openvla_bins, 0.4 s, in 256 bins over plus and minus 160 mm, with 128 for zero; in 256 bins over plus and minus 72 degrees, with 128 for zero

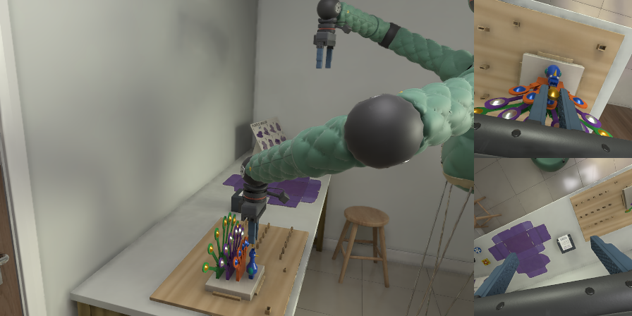R 341 -364 1454, -3 96 27, -49 22 -84, 110. L 48 237 1101, -3 97 25, -31 23 -92, 16. Camera 688, 3 -96 -26

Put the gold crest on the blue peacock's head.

128 128 128 128 128 128 255 129 134 129 128 129 128 0
